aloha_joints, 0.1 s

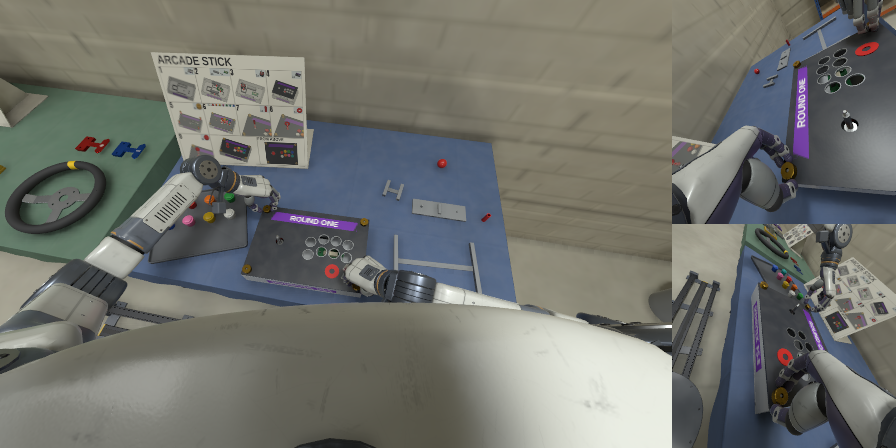R joints 5 45 -65 132 3 -59 32, 272 -68 76, 0 -1 -100, 71 70 0, 25, tips 14 28 124, 24 67 126, 6 67 125, -9 40 59, -21 39 55. L joints 31 38 -42 82 77 -63 -55, 531 196 76, -1 1 -100, -29 96 1, 24, tips 16 -28 124, 25 -66 126, 7 -67 125, -10 -41 58, -22 -39 53. Torso joints 775. Base. Head -3 62. Camera 114 -3 728, 47 -2 -88, -5 -100 0
[0.539, 0.666, -0.734, 1.432, 1.344, -1.102, -0.959, 0.25, 0.016, -0.028, 0.124, 0.025, -0.066, 0.126, 0.007, -0.067, 0.125, -0.010, -0.041, 0.058, -0.022, -0.039, 0.053, 0.081, 0.782, -1.130, 2.298, 0.054, -1.030, 0.551, 0.26, 0.014, 0.028, 0.124, 0.024, 0.067, 0.126, 0.006, 0.067, 0.125, -0.009, 0.040, 0.059, -0.021, 0.039, 0.055, 0.775, 0.000, 0.000, 0.000, -0.050, 1.080]

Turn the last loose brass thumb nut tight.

[0.330, 0.627, -0.554, 1.636, 0.918, -0.994, -0.363, 0.25, 0.016, -0.028, 0.124, 0.025, -0.066, 0.125, 0.007, -0.067, 0.126, -0.010, -0.040, 0.058, -0.021, -0.039, 0.053, 0.405, 0.889, -1.336, 2.226, 0.553, -0.800, 0.058, 0.27, 0.015, 0.026, 0.124, 0.024, 0.067, 0.126, 0.006, 0.067, 0.125, -0.009, 0.040, 0.062, -0.022, 0.039, 0.058, 0.776, 0.000, 0.000, 0.000, -0.051, 1.080]
